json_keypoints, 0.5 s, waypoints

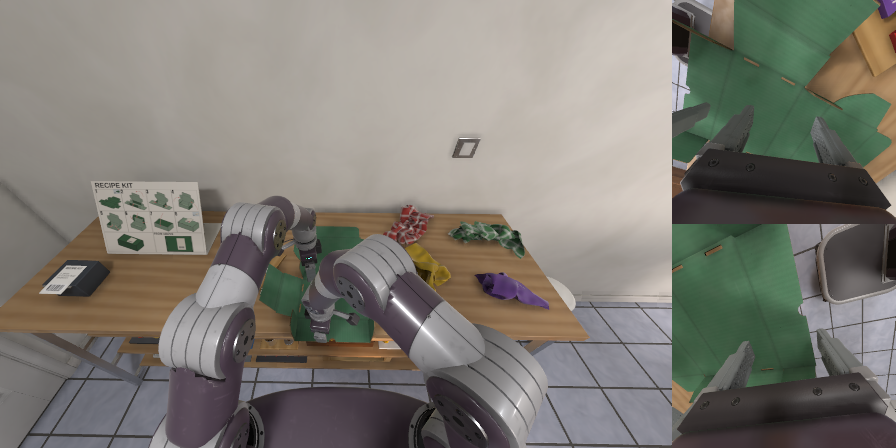R 356 39 920, 17 -2 -99, -98 11 -17, 88. L 525 96 970, -1 0 -100, 96 26 -1, 81. Base. Camera 25 1 1655, 72 0 -69, 0 -100 0
{"right": {"points": [335.5, 40.6, 1038.4, 408.8, 32.6, 929.4, 303.1, 44.7, 910.9]}, "left": {"points": [526.4, 96.2, 1090.5, 573.8, 109.0, 969.9, 476.5, 82.5, 971.0]}, "base": [0.0, 0.0, 0.000]}

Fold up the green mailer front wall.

{"right": {"points": [334.1, 55.5, 1022.7, 409.2, 56.0, 914.6, 303.1, 54.7, 894.8]}, "left": {"points": [533.6, 81.7, 1025.9, 585.3, 82.5, 905.4, 479.8, 81.9, 906.3]}}
